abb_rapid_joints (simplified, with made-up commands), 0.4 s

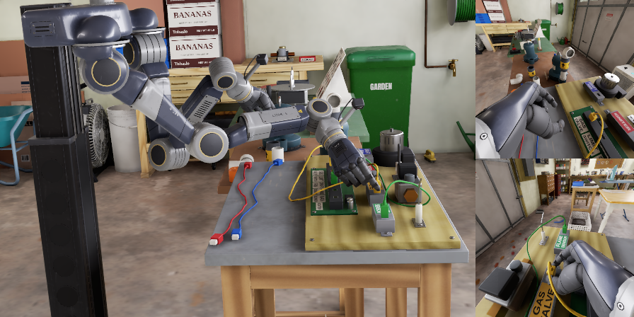R joints -23 53 -4 39 -48 -83 133, 698 -120 68, 61 -5 -79, -4 -100 3, 6, tips 16 31 124, 16 59 125, 7 45 63, -10 43 56, -22 41 51. L joints -48 23 17 114 -62 -109 97, 461 162 174, 60 0 -80, 0 -100 0, 18, tips 15 -24 124, 15 -69 125, 6 -43 74, -10 -40 66, -21 -39 60. Torso joints 604. Base. Camera 548 -1758 556, -11 96 -24, 99 10 -5
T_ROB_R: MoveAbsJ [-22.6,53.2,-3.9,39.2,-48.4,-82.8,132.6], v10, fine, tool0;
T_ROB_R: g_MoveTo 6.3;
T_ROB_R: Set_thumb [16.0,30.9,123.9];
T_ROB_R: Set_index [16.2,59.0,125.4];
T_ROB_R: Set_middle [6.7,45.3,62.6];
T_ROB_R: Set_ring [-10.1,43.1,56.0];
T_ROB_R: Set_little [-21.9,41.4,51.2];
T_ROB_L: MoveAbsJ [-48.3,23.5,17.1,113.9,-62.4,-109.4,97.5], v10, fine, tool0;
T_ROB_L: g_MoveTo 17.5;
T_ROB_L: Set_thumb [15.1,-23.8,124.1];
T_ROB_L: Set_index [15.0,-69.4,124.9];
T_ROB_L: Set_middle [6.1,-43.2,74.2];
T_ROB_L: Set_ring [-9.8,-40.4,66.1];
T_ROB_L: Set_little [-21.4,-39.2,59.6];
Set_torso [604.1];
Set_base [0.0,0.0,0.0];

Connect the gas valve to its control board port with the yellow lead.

T_ROB_R: MoveAbsJ [-22.7,52.9,-4.0,39.6,-48.4,-83.0,132.6], v10, fine, tool0;
T_ROB_R: g_MoveTo 16.0;
T_ROB_R: Set_thumb [15.0,24.1,124.6];
T_ROB_R: Set_index [15.0,70.0,125.1];
T_ROB_R: Set_middle [6.7,43.7,70.1];
T_ROB_R: Set_ring [-10.0,40.5,65.1];
T_ROB_R: Set_little [-20.9,38.9,56.0];
T_ROB_L: MoveAbsJ [-48.2,23.3,17.1,114.1,-62.4,-109.3,96.9], v10, fine, tool0;
T_ROB_L: g_MoveTo 17.3;
T_ROB_L: Set_thumb [15.7,-23.4,124.1];
T_ROB_L: Set_index [14.8,-69.0,124.8];
T_ROB_L: Set_middle [6.0,-43.5,74.6];
T_ROB_L: Set_ring [-9.8,-40.5,65.5];
T_ROB_L: Set_little [-20.9,-39.3,59.0];
Set_base [-0.1,0.0,0.0];
